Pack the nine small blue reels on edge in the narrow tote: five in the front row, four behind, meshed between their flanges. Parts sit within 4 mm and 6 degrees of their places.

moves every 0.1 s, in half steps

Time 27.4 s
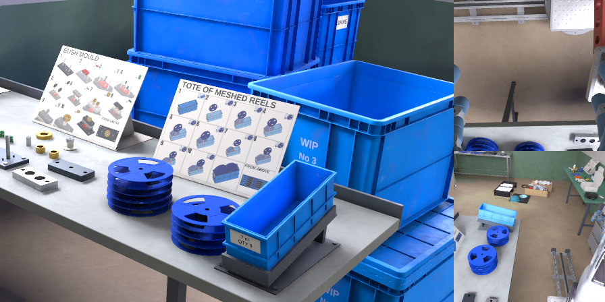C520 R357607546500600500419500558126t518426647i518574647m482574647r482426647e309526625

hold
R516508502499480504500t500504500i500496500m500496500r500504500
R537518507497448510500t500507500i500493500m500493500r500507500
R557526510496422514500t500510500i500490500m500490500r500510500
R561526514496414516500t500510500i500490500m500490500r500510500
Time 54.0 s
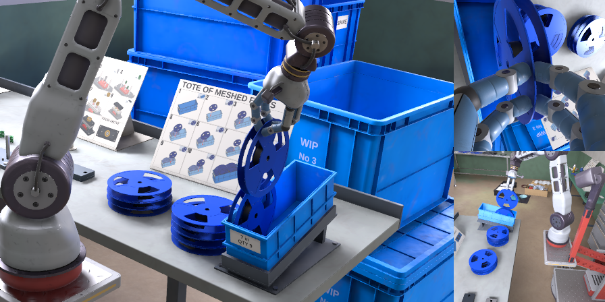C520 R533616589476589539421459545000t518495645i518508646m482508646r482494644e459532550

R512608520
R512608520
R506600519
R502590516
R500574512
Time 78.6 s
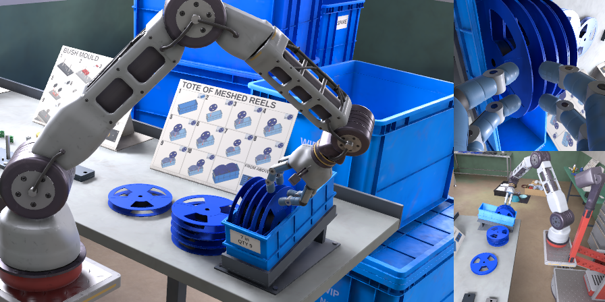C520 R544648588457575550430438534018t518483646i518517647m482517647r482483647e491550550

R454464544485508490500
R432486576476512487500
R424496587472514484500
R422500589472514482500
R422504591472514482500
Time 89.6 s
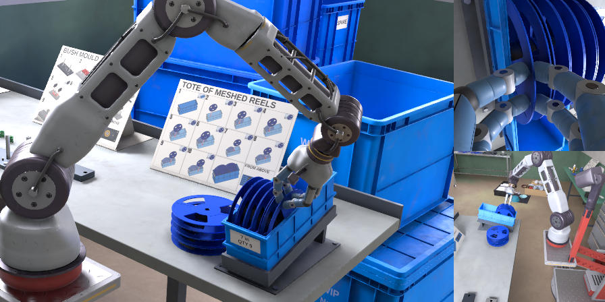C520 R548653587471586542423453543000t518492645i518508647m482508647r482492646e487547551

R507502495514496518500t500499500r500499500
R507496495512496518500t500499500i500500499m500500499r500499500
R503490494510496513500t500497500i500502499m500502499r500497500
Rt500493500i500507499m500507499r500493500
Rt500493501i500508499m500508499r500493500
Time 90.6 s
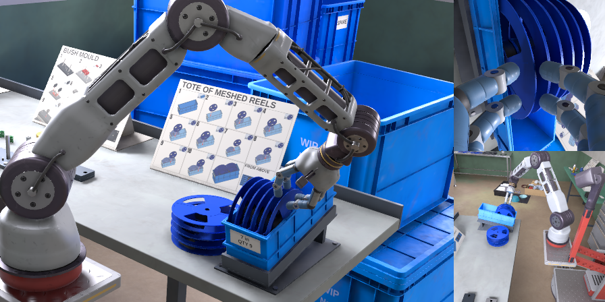C520 R548650586460578548428441536018t518484646i518517647m482518647r482483646e493552549

R480442501497498492500
R456460525489496478500
R437482548482494469500
R430490555480494465500
R430496553481494463500
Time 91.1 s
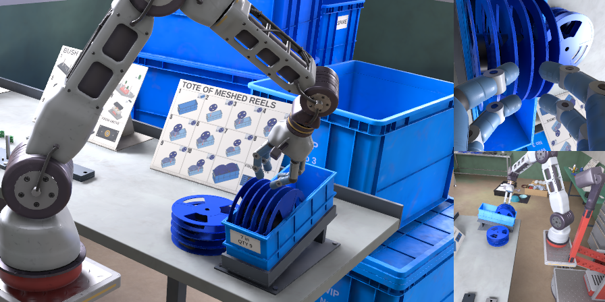C520 R536643594476590537416462538018t518483646i518517646m482517647r482483646e474539553

R430500553481494463500
R430504553481494463500
R430506555481494463500
R430512553478494465500
R430516553478494465500
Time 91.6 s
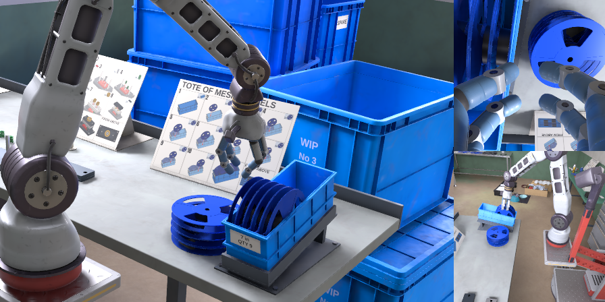C520 R519645607505598519407497537018t518483646i518517646m482517647r482483646e450530557

R431520551478492465500
R431522551481492463500
R435528552480494465500
R433530550480494465500
R435536550480494465500
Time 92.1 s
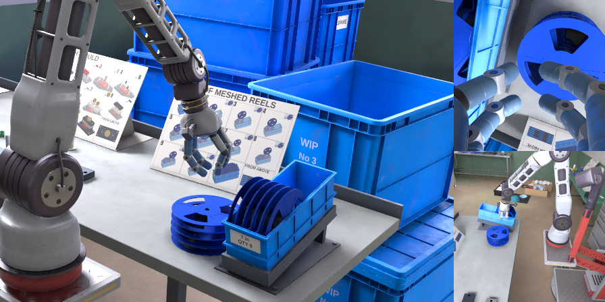C520 R503651619534594503409532528018t518483646i518517646m482517647r482483646e439529561

R437538548481494463500
R441542547483494463500
R442546545483494463500
R444550545481494463500
R444554545481494463500
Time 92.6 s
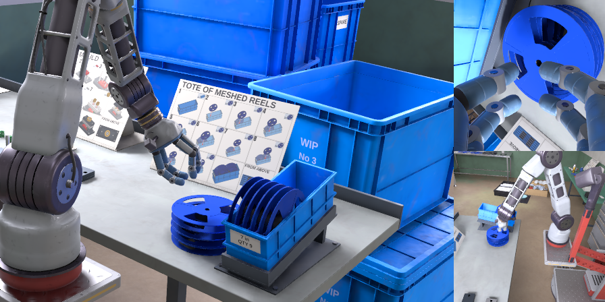C520 R489662630562578491424563515018t518483646i518517646m482517647r482483646e436534581

R457542535486494470500
R478522517
R496506503
hold
hold
hold
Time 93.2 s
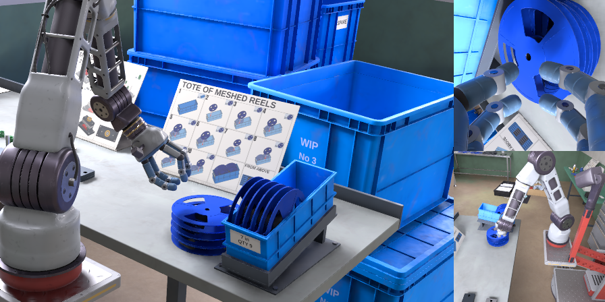C520 R485666634570571490430570511018t518483646i518517646m482517647r482483646e433539594

hold
R500500498
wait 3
R488528500
R478554501
R476566501
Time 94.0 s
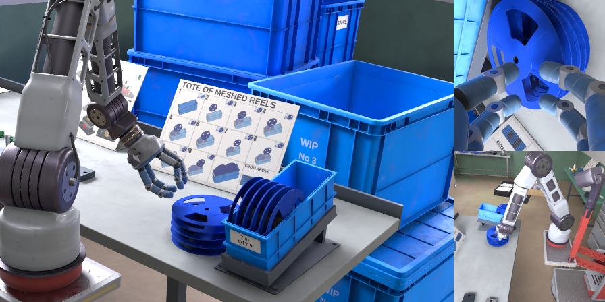C520 R482673633570571490430571511019t518483646i518517646m482517647r482483646e433542599

R482556500
R490546501
R496534499
R506522499
R510516497
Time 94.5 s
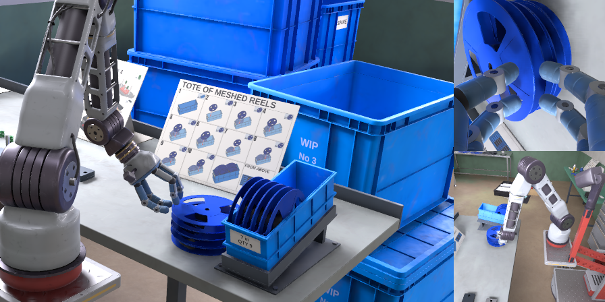C520 R481682633570571490430570511019t518483646i518517646m482517647r482483646e433548608

R516510498
R516504498
R514500498
R512500500t500501500i500499500m500498500r500501500
R510500499t500504500i500496500m500495500r500504500
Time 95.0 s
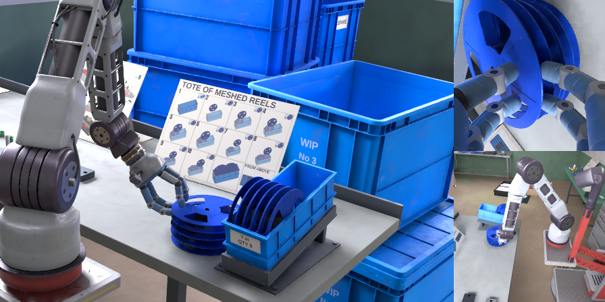C520 R485683633570571490430570511018t518484646i518517646m482517647r482484646e435549609

Rm500495500
R502498498t500504500i500496500m500495500r500504500
R502496500t500504500i500495500m500494499r500504500
Rt500504500i500495500m500494499r500504500
R500498500t500504500i500495500m500494499r500504500
